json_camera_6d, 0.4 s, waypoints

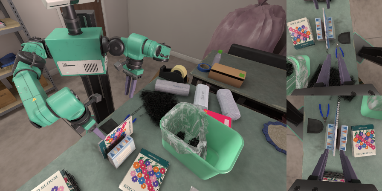R -178 156 579, 18 61 77, 76 41 -50, 34. L -66 -7 662, -19 82 54, -76 -47 45, 18. Camera 708, 1 -73 -68
{"right": {"position": [-0.178, 0.156, 0.579], "rotation": [0.625, -0.679, 0.385, 0.759, 0.413, -0.504], "gripper": 0.034}, "left": {"position": [-0.066, -0.007, 0.662], "rotation": [-0.624, 0.320, -0.713, -0.757, -0.475, 0.449], "gripper": 0.018}}

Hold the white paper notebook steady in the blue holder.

{"right": {"position": [-0.177, 0.156, 0.579], "rotation": [0.625, -0.678, 0.386, 0.759, 0.412, -0.504], "gripper": 0.034}, "left": {"position": [-0.047, 0.027, 0.687], "rotation": [-0.661, 0.368, -0.654, -0.751, -0.325, 0.576], "gripper": 0.018}}
